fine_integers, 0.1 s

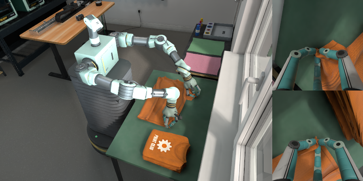R 621 -218 14, -1 -29 -96, -90 -42 14, 7, tips 0 -13 144, 9 5 143, -9 6 143. L 723 115 15, 42 -2 -91, -48 -85 -21, 10, tips 0 14 143, 11 -6 144, -10 -7 143. Base. Camera 842 -1000 1094, -35 64 -68, 91 40 -9
62138,-21750,1448,24439,-15203,2128,712,0,-1306,14368,923,513,14308,-935,591,14322,72275,11488,1541,-28565,8133,-6424,996,0,1403,14328,1089,-639,14363,-1036,-658,14343,0,0,0

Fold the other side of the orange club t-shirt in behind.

62052,-21770,1292,24420,-15175,2074,348,0,-1244,14371,706,404,14303,-856,535,14318,72215,11581,1395,-28561,8136,-6363,0,0,1171,14362,751,-414,14263,-818,-440,14246,-1,0,3
